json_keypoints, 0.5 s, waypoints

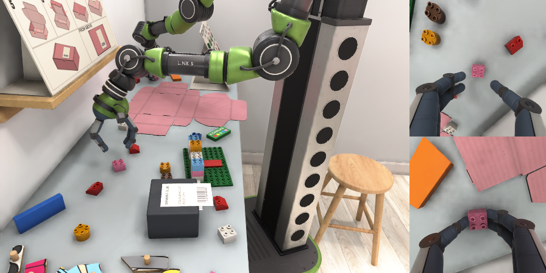R 288 -680 771, 0 0 -100, 71 71 0, 27, tips 0 -22 145, 12 22 146, -12 22 146. L 524 39 833, 0 0 -100, 99 16 0, 44, tips 0 31 146, 12 -30 147, -12 -30 147. Base. Camera 534 789 1281, -29 -81 -50, -95 32 3
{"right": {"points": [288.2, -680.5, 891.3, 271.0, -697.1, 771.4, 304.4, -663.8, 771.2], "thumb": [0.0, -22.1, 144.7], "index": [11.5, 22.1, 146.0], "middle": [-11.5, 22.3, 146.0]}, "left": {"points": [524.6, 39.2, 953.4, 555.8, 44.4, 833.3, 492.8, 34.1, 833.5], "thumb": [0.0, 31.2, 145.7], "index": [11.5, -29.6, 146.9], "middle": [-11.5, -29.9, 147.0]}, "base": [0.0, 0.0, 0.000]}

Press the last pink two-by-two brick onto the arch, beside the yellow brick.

{"right": {"points": [288.1, -680.4, 891.2, 276.4, -691.5, 771.3, 298.8, -669.2, 771.2], "thumb": [0.0, -14.9, 142.6], "index": [11.5, 16.1, 144.1], "middle": [-11.5, 16.3, 144.2]}, "left": {"points": [525.0, 38.3, 943.6, 556.5, 43.5, 823.6, 493.3, 33.0, 823.7], "thumb": [0.0, 31.4, 145.7], "index": [11.5, -29.8, 146.9], "middle": [-11.5, -29.8, 147.1]}}
